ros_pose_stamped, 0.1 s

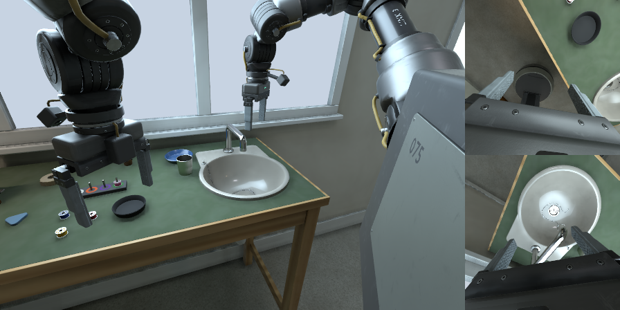R 438 -457 987, 0 0 -100, 0 100 0, 110. L 511 -6 964, 0 0 -100, 0 -100 0, 110. Camera 208 175 1184, 40 -81 -43, -90 -44 1
right_pose: {position: {x: 0.4376, y: -0.4574, z: 0.9874}, orientation: {x: 0.000, y: -1.000, z: 0.000, w: 0.000}}
right_gripper: {position: 0.1100}
left_pose: {position: {x: 0.5113, y: -0.0056, z: 0.9644}, orientation: {x: -1.000, y: 0.000, z: 0.000, w: 0.000}}
left_gripper: {position: 0.1100}

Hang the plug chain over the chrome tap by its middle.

right_pose: {position: {x: 0.4362, y: -0.4574, z: 0.9847}, orientation: {x: 0.017, y: -1.000, z: 0.002, w: 0.002}}
right_gripper: {position: 0.0700}
left_pose: {position: {x: 0.5111, y: -0.0056, z: 0.9641}, orientation: {x: -1.000, y: 0.000, z: 0.000, w: 0.000}}
